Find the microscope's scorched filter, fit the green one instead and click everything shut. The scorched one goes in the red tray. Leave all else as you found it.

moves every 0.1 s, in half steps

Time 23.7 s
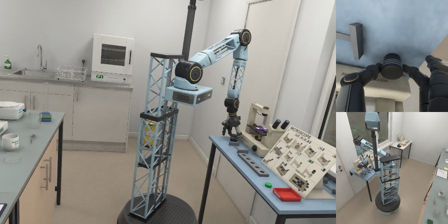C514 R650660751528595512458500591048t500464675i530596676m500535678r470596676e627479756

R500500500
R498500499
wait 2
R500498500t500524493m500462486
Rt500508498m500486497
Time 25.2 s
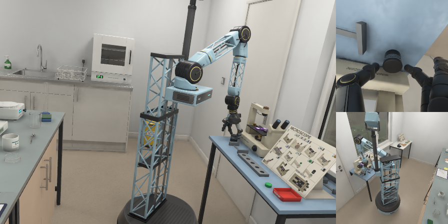C514 R650653751528595513458500591067t500454676i530615665m500544678r470615665e624474753

R506412495500504500500i500512491r500512491
R518396489501506498500
R527390483501506498500
R534390478500506500500i500505496r500505496
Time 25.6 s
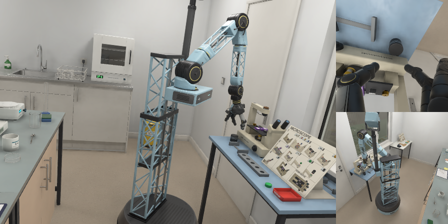C514 R654633748529595512461500592067t500454676i530621660m500544678r470621660e614456742

R536392475500506500500
R538392476500506500500
R539392474501506498500
R541392475501506498500
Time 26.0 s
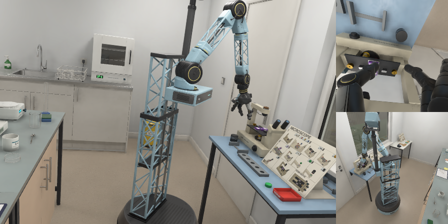C514 R661611743531595512465500594067t500454676i530625657m500544678r470625657e601440724

R543392475500508500500
R548394476500508500500
R553398475501508498500
R559404474501506498500e457474443
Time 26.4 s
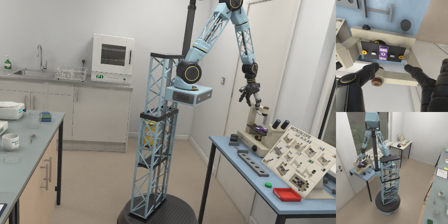C514 R671590738532594510470500595067t500454676i530625657m500544678r470625657e589430707

R571412475500506500500e471484459
R583432479500506500500
R589456481500506500500
R570490487
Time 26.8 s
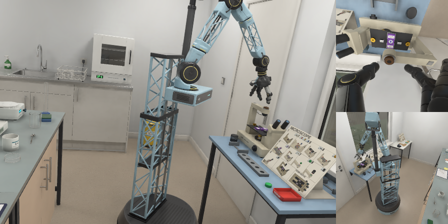C514 R686578733532594509473499596067t500454676i530625657m500544678r470625657e587429700

R542516494501504498500
R517520497
hold
hold
